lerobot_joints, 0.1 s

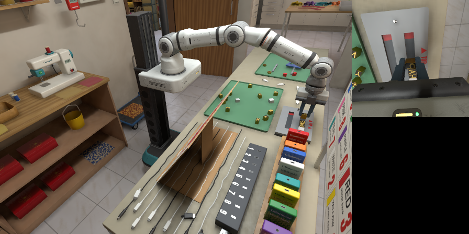R joints 3 72 39 0 68 -94, 809 -45 63, 0 0 -100, 100 1 0, 21. Torso joints 573. Base. Camera 737 -964 642, -47 65 -59, 84 53 -9
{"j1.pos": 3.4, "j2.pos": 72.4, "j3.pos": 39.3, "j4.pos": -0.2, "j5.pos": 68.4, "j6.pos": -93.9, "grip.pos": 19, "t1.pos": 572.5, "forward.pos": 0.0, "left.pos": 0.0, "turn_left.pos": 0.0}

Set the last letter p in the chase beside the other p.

{"j1.pos": 3.4, "j2.pos": 72.6, "j3.pos": 39.2, "j4.pos": -0.2, "j5.pos": 68.2, "j6.pos": -93.8, "grip.pos": 14, "t1.pos": 572.5, "forward.pos": 0.2, "left.pos": 0.0, "turn_left.pos": 0.0}
